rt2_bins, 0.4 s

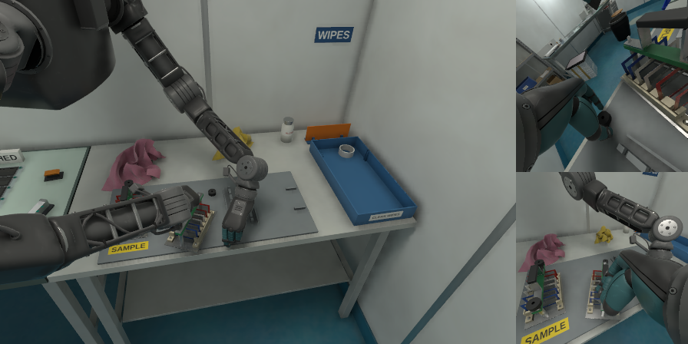R 258 -143 954, -44 21 -87, 43 90 0, 0, tips 21 44 81, 18 48 125, 6 44 74, -10 40 66. L 416 -112 823, -1 0 -100, 30 95 0, 25, tips 15 -19 124, 15 -75 125, 6 -43 74, -10 -40 66. Base. Camera 484 -707 1568, 0 78 -63, 100 5 5

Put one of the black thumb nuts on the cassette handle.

0 128 128 128 128 128 128 255 128 128 128 128 128 128 128 128 128 128 128 128 128 128 128 128 128 128 207 128 124 128 128 131 128 128 128 128 128 128 128 128 128 128
